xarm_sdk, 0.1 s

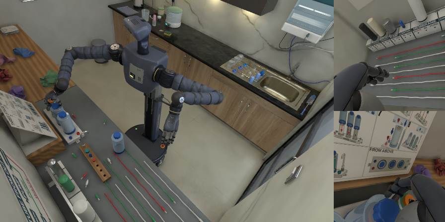R 557 -369 1061, 0 0 -100, 56 -83 0, 52, tips 15 13 124, 24 80 125, 5 80 125, -10 42 57, -22 42 52. L 360 430 1210, 0 0 -100, -94 -34 0, 96, tips 15 12 123, 21 -106 124, 4 -106 125, -13 -107 122, -28 -104 102. Base. Camera 915 701 2079, -60 -31 -74, -56 82 11
right.set_servo_cartesian([557.5, -369.4, 1061.3, -179.9, 0.1, 34.1])
right.set_gripper_position(459)
right.move_thumb(15.0, 13.0, 124.3)
right.move_index(24.1, 80.1, 125.5)
right.move_middle(5.3, 79.6, 125.2)
right.move_ring(-10.4, 41.6, 57.1)
right.move_little(-22.0, 41.7, 52.0)
left.set_servo_cartesian([359.9, 429.9, 1210.2, 179.9, -0.2, -70.1])
left.set_gripper_position(850)
left.move_thumb(15.1, 12.0, 123.1)
left.move_index(21.1, -105.7, 124.2)
left.move_middle(4.0, -106.2, 125.3)
left.move_ring(-12.5, -106.9, 121.6)
left.move_little(-28.1, -104.4, 102.2)
base.move(0.0, 0.0, 0.0)

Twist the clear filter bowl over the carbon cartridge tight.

right.set_servo_cartesian([555.9, -370.5, 1061.2, -179.9, 0.1, 59.6])
right.set_gripper_position(507)
right.move_thumb(14.7, 10.5, 124.2)
right.move_index(24.1, 82.8, 125.5)
right.move_middle(6.2, 82.3, 125.1)
right.move_ring(-10.4, 40.6, 61.1)
right.move_little(-22.0, 40.7, 55.0)
left.set_servo_cartesian([359.4, 429.2, 1210.8, 180.0, -0.1, -70.1])
